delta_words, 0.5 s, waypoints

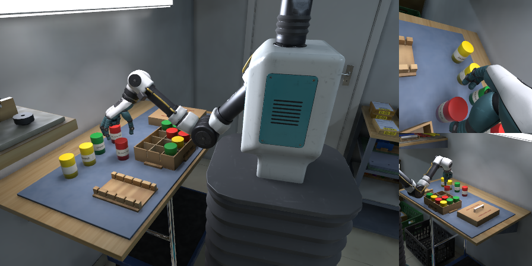R -306 476 900, 1 100 0, -92 0 -40, 71, tips 15 3 124, 24 90 125, 6 90 125, -10 40 66, -21 39 59. Base. Camera 603, 0 46 89, 100 -1 0

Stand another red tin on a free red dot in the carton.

R right 1 away 1 tipaway 0 close 1t500500500i500500500m500500500r500500500l500500500 B519520473
